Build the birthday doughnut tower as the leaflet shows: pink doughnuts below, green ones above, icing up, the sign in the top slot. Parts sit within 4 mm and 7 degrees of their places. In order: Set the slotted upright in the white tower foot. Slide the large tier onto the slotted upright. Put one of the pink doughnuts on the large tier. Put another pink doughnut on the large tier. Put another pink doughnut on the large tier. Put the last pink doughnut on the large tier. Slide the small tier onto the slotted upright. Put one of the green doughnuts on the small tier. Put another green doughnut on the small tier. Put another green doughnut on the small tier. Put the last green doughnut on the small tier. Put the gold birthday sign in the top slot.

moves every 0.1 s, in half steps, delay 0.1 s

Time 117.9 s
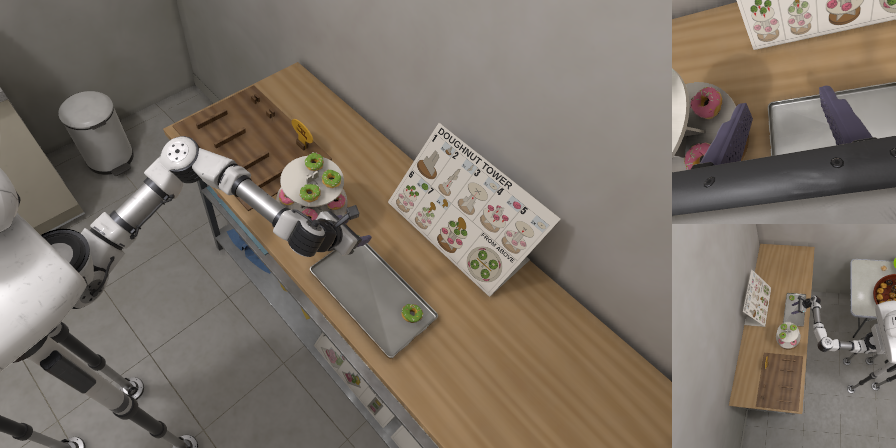C557 R534765417557565551567500426068e429728438

R569562433501516498500
R566562433501516498500
R566562433500516497500
R569562433500516497500
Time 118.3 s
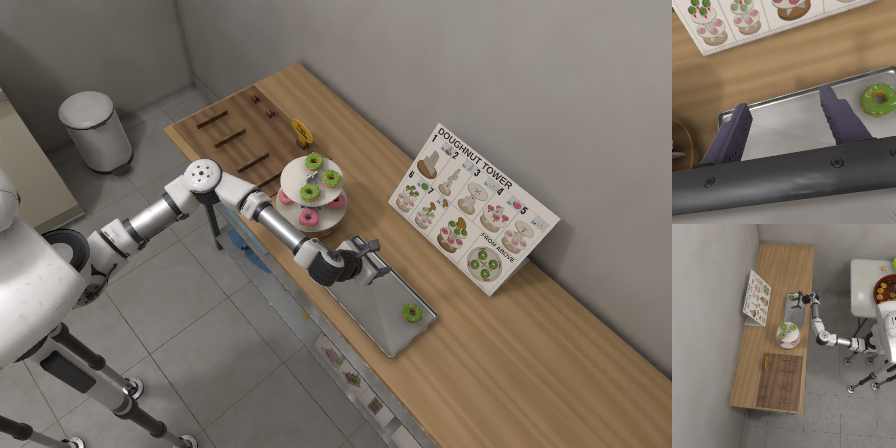C557 R548778403563564545558500419068e440737428

R569562433501516498500
R568560434501516498500
R562558438500516497500
R549544453500514497500
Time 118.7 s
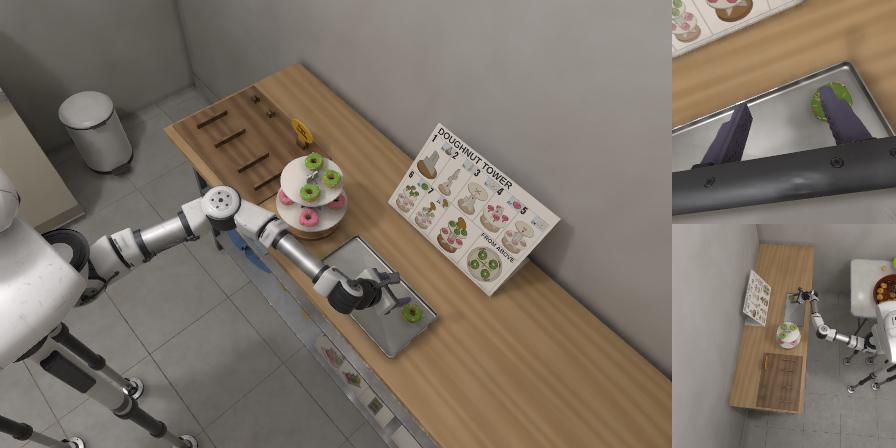C557 R563791388568563538549500413068e450746414

R533530468501510498500
R516514485
hold
hold
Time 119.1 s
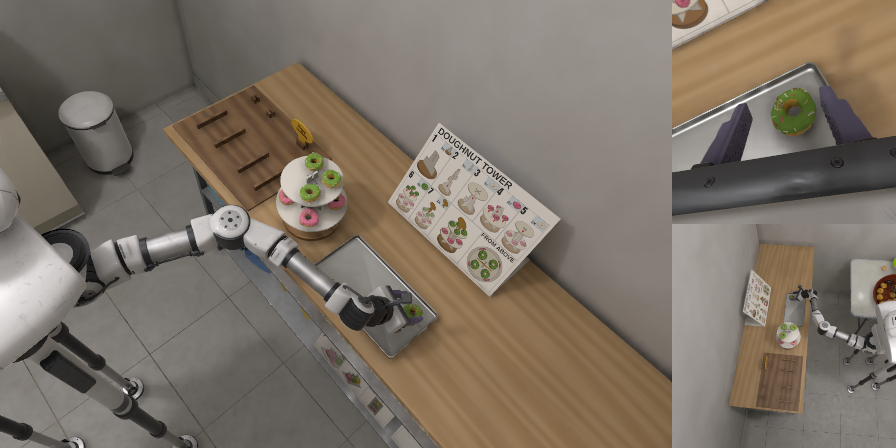C557 R569797382570562535544501410068e452749409

hold
R506510502
R511520502
R514534502498500499500
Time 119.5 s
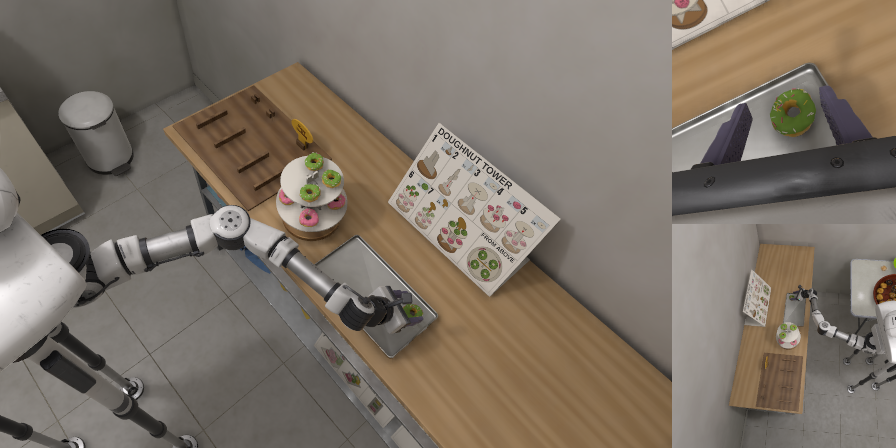C557 R570798383570562534544500410068e452750408

R513540503
R507536501
R503524500
R500512500
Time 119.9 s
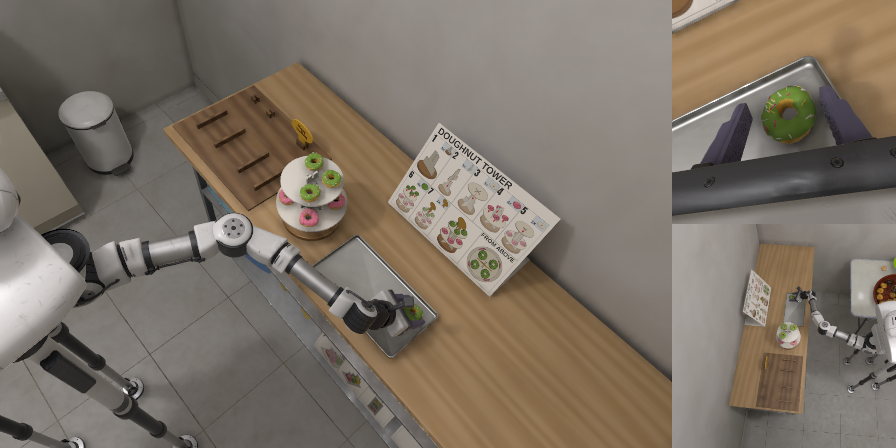C557 R572806383571562534544500410068e453755407

hold
hold
R500500500500500500479
hold
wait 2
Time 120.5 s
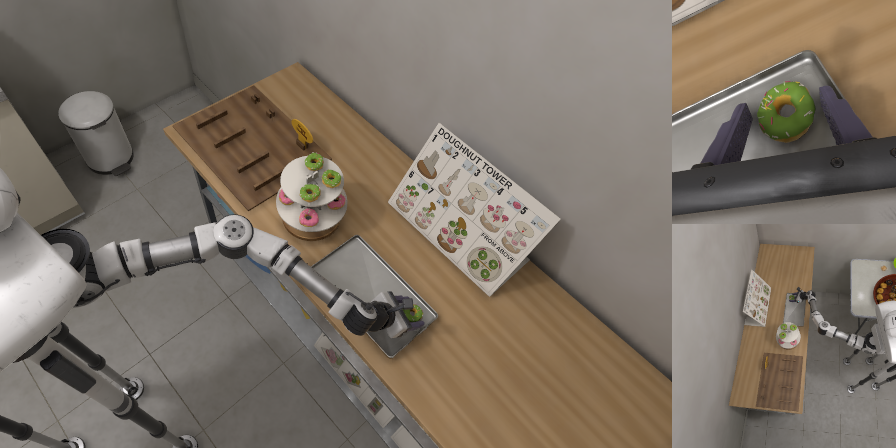C557 R572807383571562534544500410068e453755407

hold
hold
R500500500500500500497
hold
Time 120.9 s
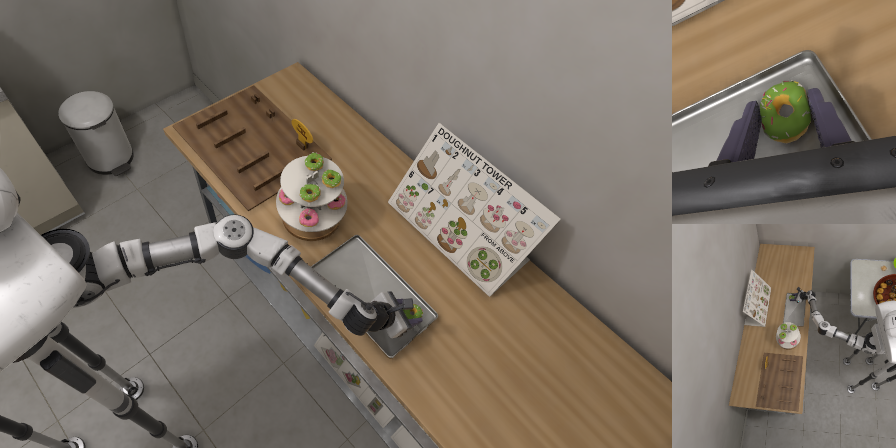C557 R572807383571562534544500410044e453755407

hold
hold
R500480500
R497458503
R483436517500502500503
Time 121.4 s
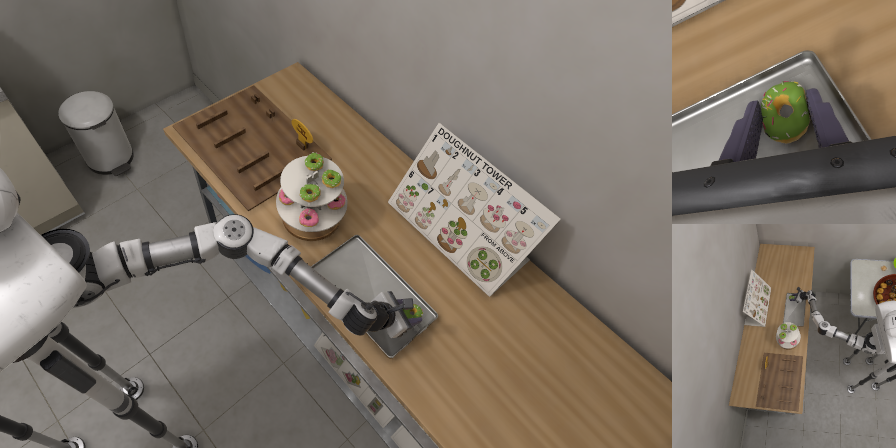C557 R572804383571562534544500410044e453753407

R467426532500506500500e472444560
R451426547502508501500e459444578
R440434557500510503500e445452587
R436438561499512502497e435456590
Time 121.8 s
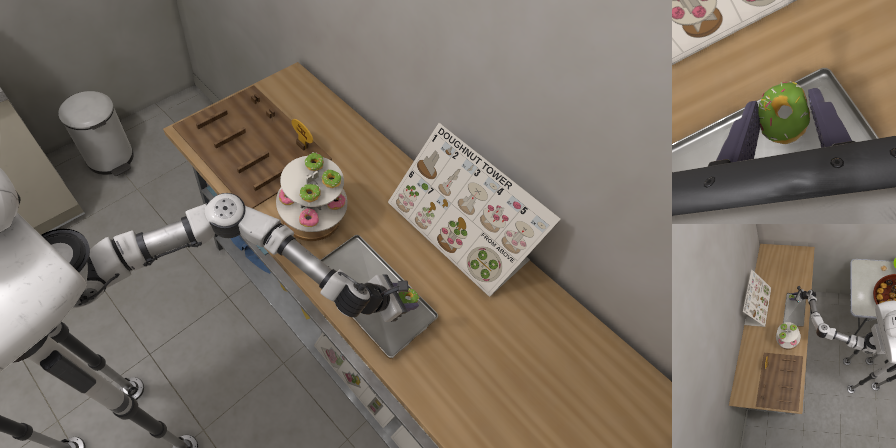C557 R564789391572562531540500408048e444742423

R436438561499512502500
R435438560500510500509
R435440560502510501500
R436438561500512503500
